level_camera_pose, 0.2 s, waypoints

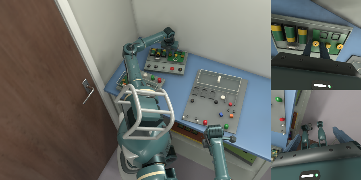R 165 1374 503, 0 100 0, 15 0 -99, 110. L 8 1568 1277, -1 100 1, 94 1 -34, 26. Base. Camera 2477, -13 84 53, 99 15 0
R541844376500600500515500401110 L502892569499600501594501466026 B500500500

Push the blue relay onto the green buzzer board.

R541843376 L502890569499600501594501466026
